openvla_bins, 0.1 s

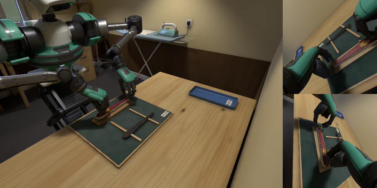R -184 70 725, 1 85 52, 98 -11 16, 0, tips 15 41 124, 24 50 125, 7 50 126, -10 41 60, -22 40 55. L -76 -3 839, 1 85 52, -74 -35 58, 29, tips 15 -25 124, 24 -69 126, 6 -68 125, -10 -40 66, -21 -39 60. Base. Camera 508, -1 -85 -52

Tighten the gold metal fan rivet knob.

128 128 128 128 128 128 0 128 128 128 128 128 128 128 128 128 128 128 128 128 128 128 128 128 128 128 95 107 76 128 128 128 128 128 128 128 128 128 128 128 128 128 128 128 128 128 128
